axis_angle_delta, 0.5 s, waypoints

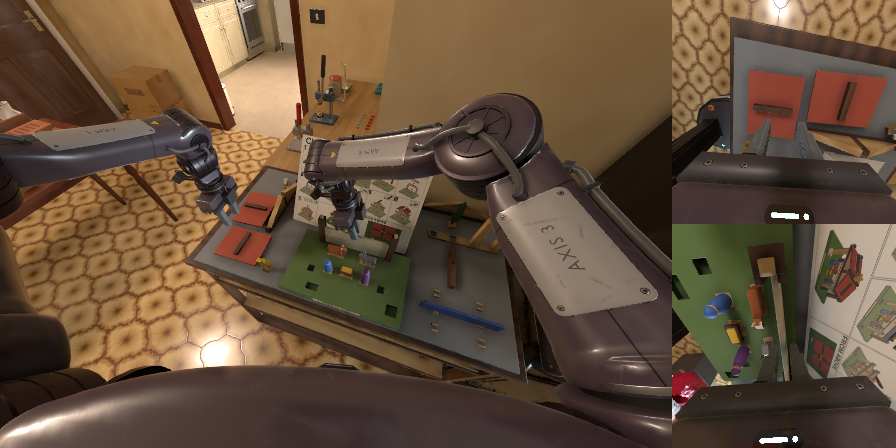R 524 -21 125, -7 -25 -97, 97 -25 0, 16. L 544 360 143, 0 0 -100, 99 -17 0, 36. Base. Head 4 52. Camera 132 8 674, 61 4 -79, 7 -100 0

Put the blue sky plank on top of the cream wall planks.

right position: -3.7 -3.3 3.0; rotation: -0.41 0.87 0.27 0.1; gripper: 2.6
left position: 0.0 0.0 0.0
base: 0.0 0.0 0.0
